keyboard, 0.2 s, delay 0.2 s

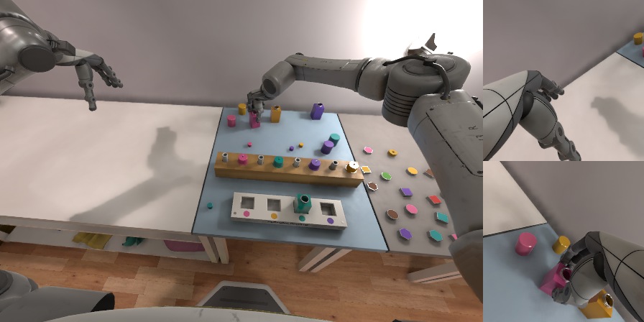R 57 488 648, 0 100 0, -33 0 94, 34, tips 14 24 134, 25 75 135, 7 74 136, -11 43 71. L -396 304 507, 0 100 0, -7 0 -100, 104, tips 9 10 133, 25 -112 135, 6 -113 135, -11 -113 131. Base. Camera 539, 0 77 64, 100 0 0

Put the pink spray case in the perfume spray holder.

R> a1 r12 s11 e1 x17 thumb 1 18 -4 index -1 -5 -2 middle -1 -8 -2 ring 1 0 -2
